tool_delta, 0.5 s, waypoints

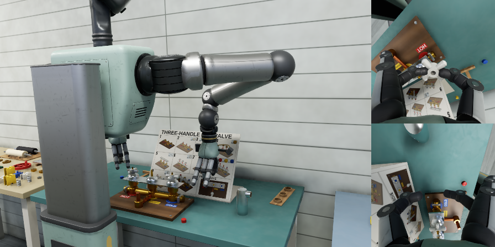R 82 409 1134, 1 100 0, -46 1 -89, 39, tips 0 -29 129, 23 100 131, 0 27 131, -23 103 129. L -310 386 1315, 2 100 -4, -38 4 92, 16, tips 0 18 128, 23 -87 141, 0 -16 129, -23 -78 145. Base. Camera 545, -1 17 99, 100 4 0

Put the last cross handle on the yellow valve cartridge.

R501500500500500500499t500500500i500503497m500500500r500500500 L380404483500501507485t500491495i500498499m500516491r500500500 B500500500
